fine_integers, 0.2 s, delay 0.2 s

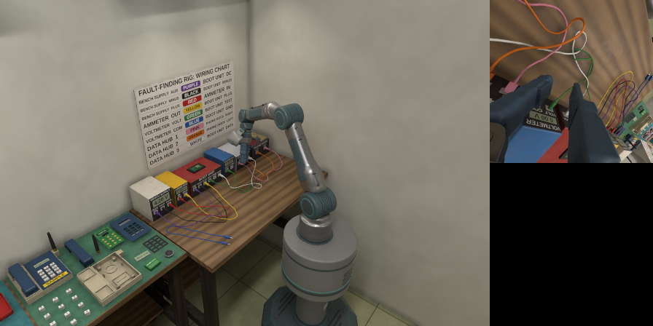R 558 -107 125, -15 35 -93, -38 84 38, 33. Base. Camera -512 1146 1087, 56 -66 -51, -77 -64 -1
55808,-10692,12535,6387,-29413,-5823,3269,0,0,0

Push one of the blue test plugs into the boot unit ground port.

50817,-2472,12671,15479,-24366,-4961,3248,2,-2,-1
